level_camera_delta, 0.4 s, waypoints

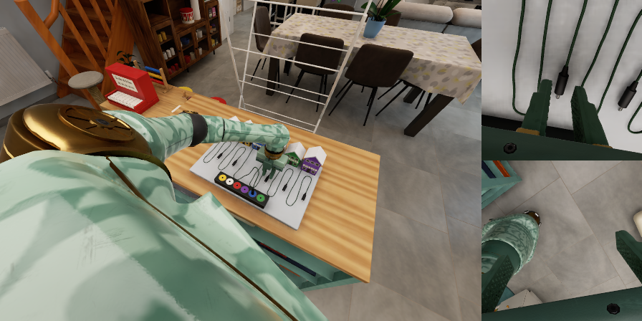R 559 253 -244, 0 100 0, 67 0 -74, 110. L 114 638 424, -4 100 -9, 86 -1 -51, 22. Base. Head 48 52. Camera 697, 0 79 61, 100 0 0

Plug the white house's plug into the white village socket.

R500500500 L500523501500501500500 B500500500 E499500
